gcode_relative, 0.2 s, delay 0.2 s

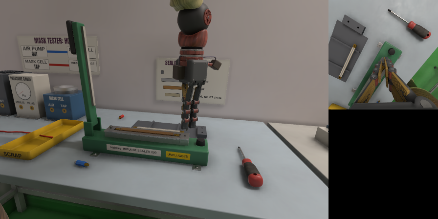R 461 -405 113, 1 0 -100, -94 -35 -1, 7. Base. Camera -34 -313 296, 96 -4 -29, -4 -100 3

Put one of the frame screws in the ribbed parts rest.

G91 G1 X42.9 Y-26.6 Z-17.6 A0.1 B0.2 C-9.0 S0.2
